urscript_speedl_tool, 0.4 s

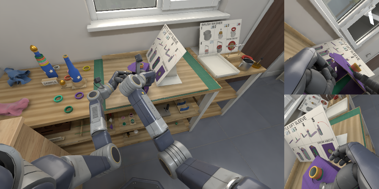R 9 432 543, -27 39 88, 95 26 18, 57, tips 17 11 125, 21 83 126, 4 83 125, -12 84 122, -27 86 110. L -62 468 555, 98 -2 22, 22 9 -97, 0, tips 21 -44 80, 17 -49 125, 6 -44 74, -10 -40 66, -22 -39 60. Base. Head 7 49. Camera 1393, 0 76 65, 100 0 0

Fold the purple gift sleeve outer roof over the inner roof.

speedl(in_tool([0.004, -0.013, 0.011, -0.01, 0.00, 0.02]), a=5) # right
rq_move(82) # right
set_thumb([-0.005, -0.006, -0.001]) # right
set_index([0.000, 0.000, 0.000]) # right
set_middle([0.000, 0.000, 0.000]) # right
set_ring([0.000, 0.000, 0.000]) # right
set_little([0.000, 0.000, 0.000]) # right
speedl(in_tool([0.000, 0.000, 0.000, 0.00, 0.00, 0.00]), a=5) # left
rq_move(254) # left
set_thumb([0.000, 0.000, 0.000]) # left
set_index([0.001, 0.003, 0.000]) # left
set_middle([0.000, 0.000, 0.000]) # left
set_ring([0.000, 0.000, 0.000]) # left
set_little([0.000, 0.000, 0.000]) # left
set_base([0.000, 0.000, 0.000])
set_head([0.00, 0.00])
